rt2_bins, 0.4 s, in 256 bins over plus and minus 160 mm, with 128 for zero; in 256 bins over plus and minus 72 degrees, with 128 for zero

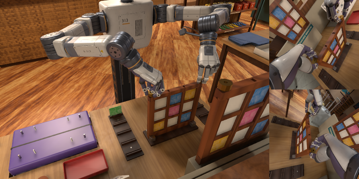R 631 -130 276, -1 -1 -100, 50 86 -1, 15, tips 16 31 124, 25 61 125, 6 62 125, -10 41 58, -22 41 52. L 629 103 275, 0 0 -100, -87 49 0, 14, tips 14 -33 123, 25 -63 125, 5 -61 125, -10 -43 56, -22 -42 51. Base. Camera 1135 -393 719, -74 29 -60, 38 92 -3

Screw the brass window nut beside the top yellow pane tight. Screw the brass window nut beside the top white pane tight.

0 128 128 128 127 128 58 254 128 128 128 128 128 128 128 128 128 127 129 128 128 128 128 128 128 127 127 128 109 254 128 128 128 128 128 128 128 128 128 128 128 128 128 128 128 128 128 128
